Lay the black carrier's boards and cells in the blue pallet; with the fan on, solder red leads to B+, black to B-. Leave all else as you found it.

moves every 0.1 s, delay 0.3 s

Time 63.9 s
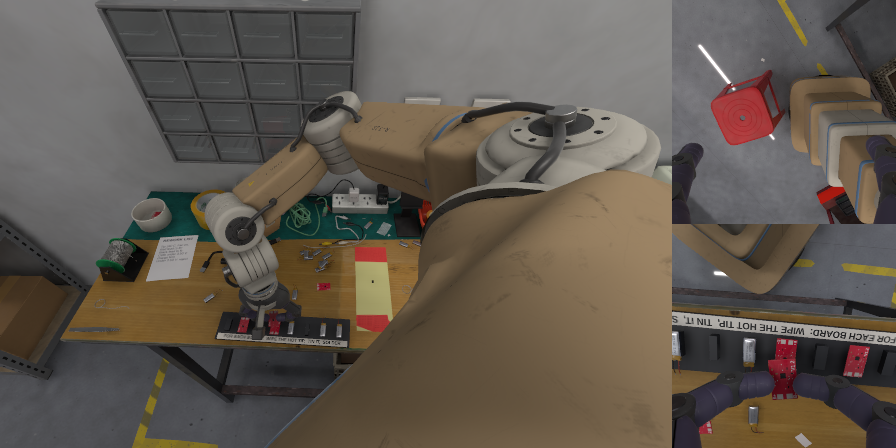C550 R469658316499600501400499497013t500485631i500514631e505564348 L406587210500600500557500582126t500575646i500426647e398502159 E445550

R544499501500466500500
R544500501500465500500
R544499501500466499500
R544499501500466499500
R543499501500466500500e537494506
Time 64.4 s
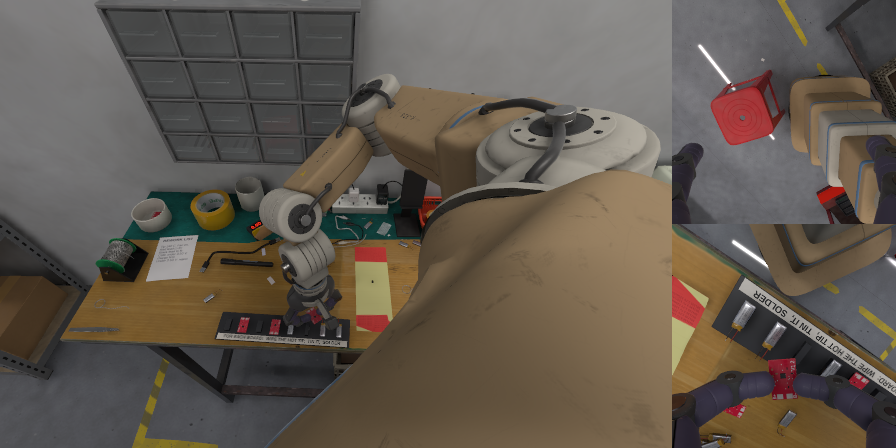C550 R492656317499600500416500446013t500485631i500514631e520562355 L406587210500600500557500582126t500575646i500426647e397502159 E445550

R544499501500465500500e541493504
R543499501500465500500e545492502
R544499501500465500500
R544499501500465500500
R544499501500464500500
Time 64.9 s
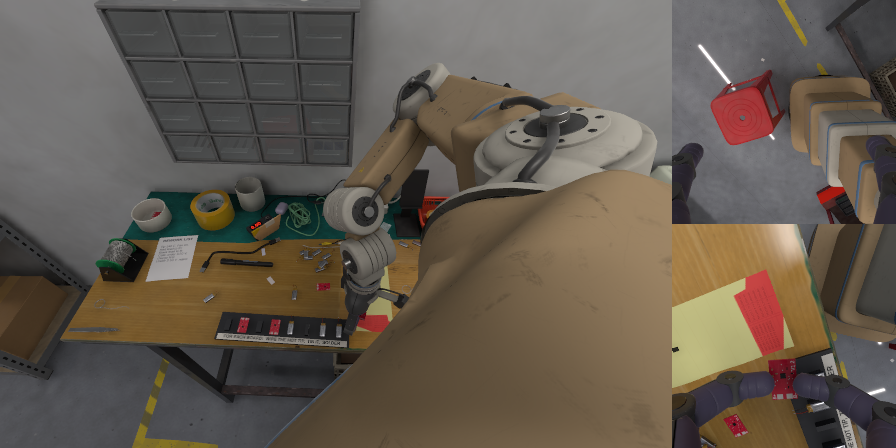C550 R515656318500600500465500406013t500485631i500514631e540560359 L406587210500600500557500582126t500575646i500426647e397502159 E445550

R543499501500465500500
R544499500500465500500
R544499500499464501500
R543499501500464501500
R543498502501464501500
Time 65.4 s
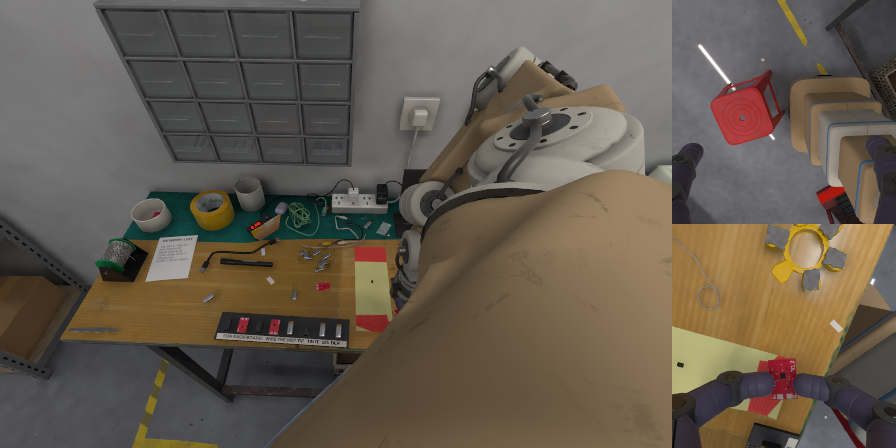C550 R538656319500600500528500404013t500485631i500514631e568552355 L406587211500600500557500582126t500575646i500426647e397502159 E445550

R543498501500464501500
R542499501500466501500e508483494 Le500500501
R542499501500470500500e502487498
R543499502500473500500e501492499
R541501504501480501500e499497500 Le500499501
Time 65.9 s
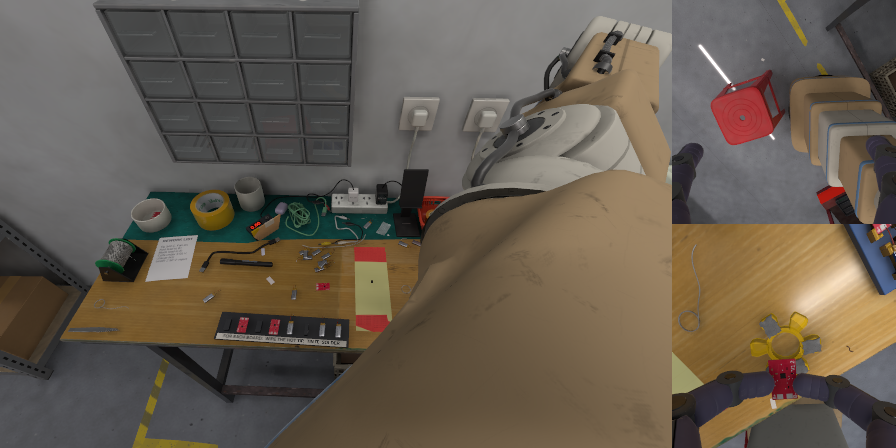C550 R562656319500600499581499442013t500485631i500514631e584539347 L405587211500600500557500582126t500575646i500426647e397502160 E445550

R539502506501485501500e498502501
R534504509500491500500
R532505512
R531506515500499500500
R528507516
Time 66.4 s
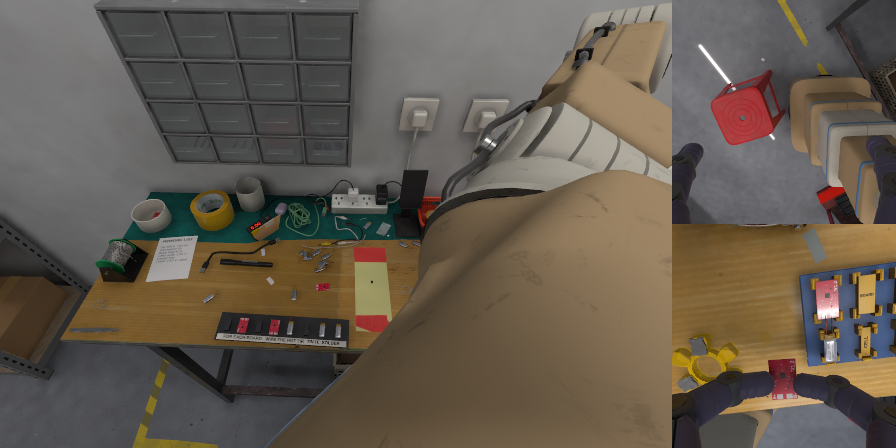C550 R584657322500600500598500482013t500485631i500514631e585536346 L405587211500600500557500582126t500575646i500426647e397502160 E445550

R525508515
R523509514
R515510509
R507510503
R502505500
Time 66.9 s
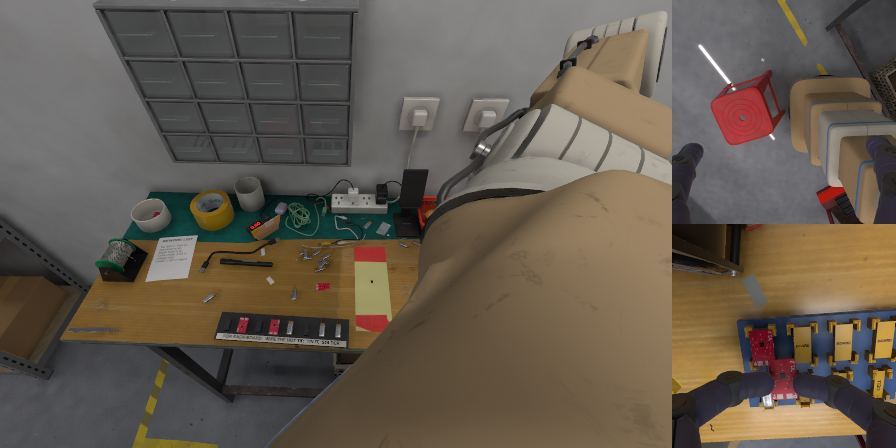C550 R600661330499600499599500485013t500485631i500514631e584540347 L405587211500600500557500582126t500575646i500426647e397502160 E445550

hold
R500499499
hold
hold
R499501499501500500500
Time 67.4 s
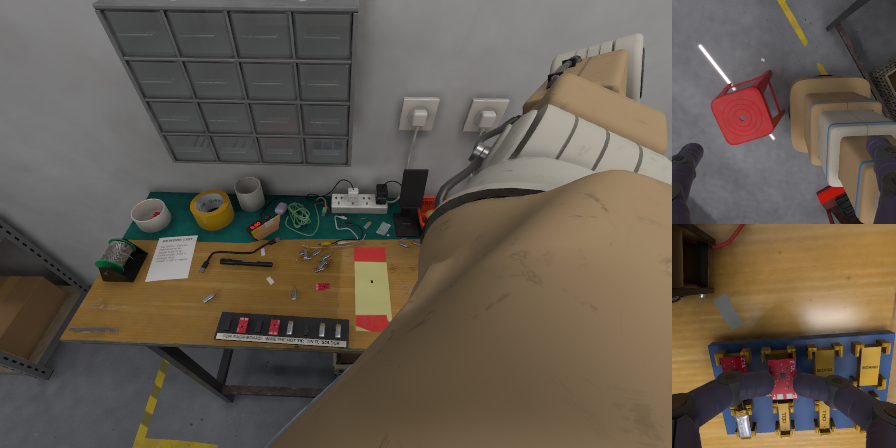C550 R604665333500600499599500485013t500485631i500514631e583545347 L405587211500600500557500582126t500575646i500426647e397502160 E445550

R499503500
R499504500
R499504499501500500500
hold
hold
Ri500497499
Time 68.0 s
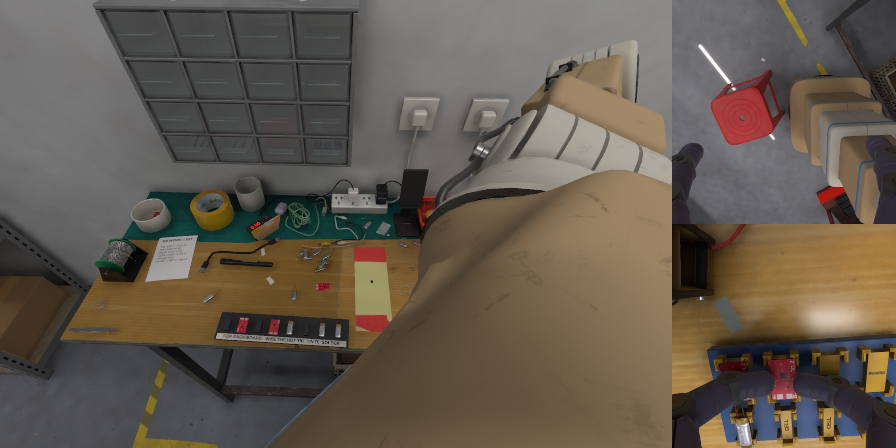C550 R603667333500600500599500485013t500485631i500514631e583547347 L405587211500600500557500582126t500575646i500426647e397502160 E445550

Rt500501500i500499500
Rt500499500i500501500
Rt500496500i500503500
Ri500504500
hold
Rt500499500
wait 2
